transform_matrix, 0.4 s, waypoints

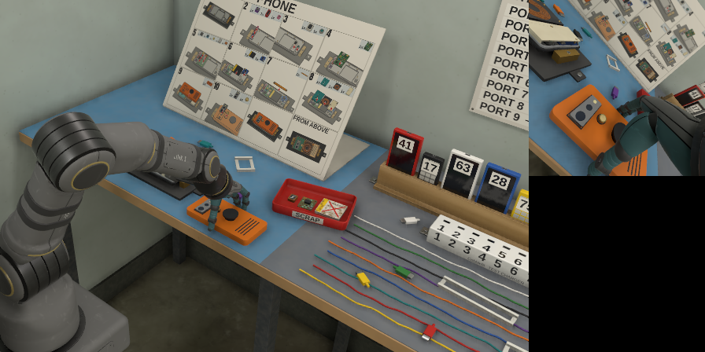R 471 -85 15, 0 0 -100, 100 -1 0, 81, tips 13 -10 103, 18 88 105, 4 90 105. Base. Camera -326 -687 804, 69 45 -56, 58 -81 7
matrix: 0.009 1.000 0.003 0.471 1.000 -0.009 0.000 -0.085 0.000 0.003 -1.000 0.015; gripper: 0.081; thumb: 0.013 -0.010 0.103; index: 0.018 0.088 0.105; middle: 0.004 0.090 0.105
base: 0.000 0.000 0.000

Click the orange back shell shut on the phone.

matrix: 0.009 1.000 0.002 0.472 1.000 -0.009 0.000 -0.085 0.000 0.002 -1.000 0.015; gripper: 0.063; thumb: 0.013 -0.005 0.105; index: 0.018 0.087 0.105; middle: 0.004 0.081 0.105
